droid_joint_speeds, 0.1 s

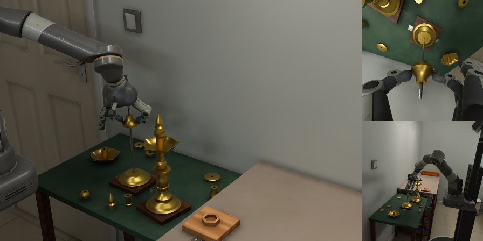R joints -56 50 -89 126 -75 -78 16, 565 -55 246, 38 13 -91, -37 93 -3, 46, tips 0 -37 160, 30 94 177, 0 32 160, -30 94 177. Torso joints 739. Base. Camera -630 -1249 1002, 71 57 -41, 62 -79 -3

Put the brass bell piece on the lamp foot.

[0.18, 0.17, 0.33, 0.09, 0.33, 0.11, -0.30, 0.80, 0.000, 0.000, 0.000, 0.000, 0.000, 0.000, 0.000, 0.000, 0.000, 0.000, 0.000, 0.000, 0.000, 0.000, 0.000, 0.00]
